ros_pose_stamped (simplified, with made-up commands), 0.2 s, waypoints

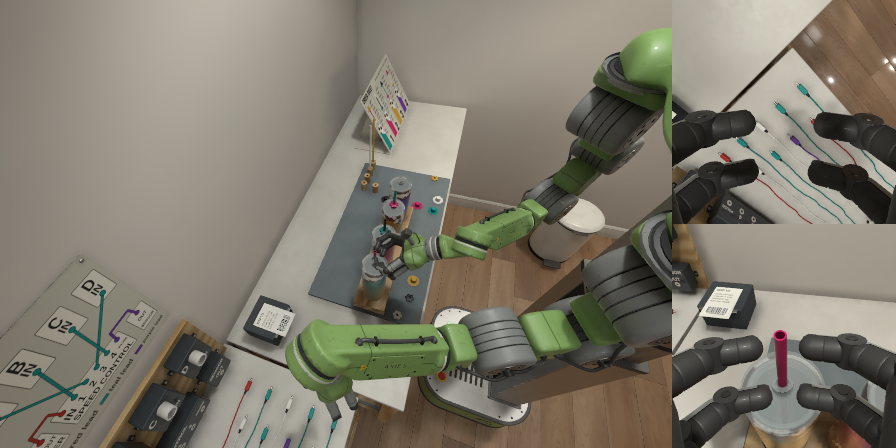R 489 70 271, 87 15 -47, 17 -99 1, 21, tips 18 -20 130, 18 17 131, -18 16 130, -18 -16 130. L 485 407 305, 0 0 -100, -71 71 0, 35, tips 18 25 130, 18 -25 130, -18 -25 130, -18 25 130. Base. Camera 388 485 1022, 27 -53 -81, -93 -34 -8
right_pose: {position: {x: 0.4894, y: 0.0703, z: 0.2707}, orientation: {x: -0.855, y: -0.075, z: -0.512, w: 0.041}}
right_gripper: {position: 0.0213}
right_thumb: {thumb_x: 0.0185, thumb_y: -0.0200, thumb_z: 0.1305}
right_index: {index_x: 0.0184, index_y: 0.0173, index_z: 0.1306}
right_middle: {middle_x: -0.0184, middle_y: 0.0159, middle_z: 0.1297}
right_ring: {ring_x: -0.0184, ring_y: -0.0161, ring_z: 0.1295}
left_pose: {position: {x: 0.4855, y: 0.4071, z: 0.3047}, orientation: {x: -0.384, y: 0.923, z: 0.000, w: 0.000}}
left_gripper: {position: 0.0347}
left_thumb: {thumb_x: 0.0184, thumb_y: 0.0253, thumb_z: 0.1301}
left_index: {index_x: 0.0184, index_y: -0.0254, index_z: 0.1303}
left_middle: {middle_x: -0.0184, middle_y: -0.0246, middle_z: 0.1300}
left_ring: {ring_x: -0.0184, ring_y: 0.0245, ring_z: 0.1300}
base: {forward: 0.0000, left: 0.0000, turn_left: 0.000}

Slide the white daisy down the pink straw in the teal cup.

right_gripper: {position: 0.0432}
right_thumb: {thumb_x: 0.0185, thumb_y: -0.0305, thumb_z: 0.1312}
right_index: {index_x: 0.0184, index_y: 0.0293, index_z: 0.1303}
right_middle: {middle_x: -0.0184, middle_y: 0.0294, middle_z: 0.1302}
right_ring: {ring_x: -0.0184, ring_y: -0.0291, ring_z: 0.1300}
left_pose: {position: {x: 0.4855, y: 0.4072, z: 0.3046}, orientation: {x: -0.384, y: 0.923, z: 0.000, w: 0.001}}
left_gripper: {position: 0.0348}
left_thumb: {thumb_x: 0.0184, thumb_y: 0.0252, thumb_z: 0.1301}
left_index: {index_x: 0.0184, index_y: -0.0255, index_z: 0.1302}
left_middle: {middle_x: -0.0184, middle_y: -0.0249, middle_z: 0.1302}
left_ring: {ring_x: -0.0184, ring_y: 0.0248, ring_z: 0.1301}
base: {forward: 0.0000, left: 0.0001, turn_left: 0.000}
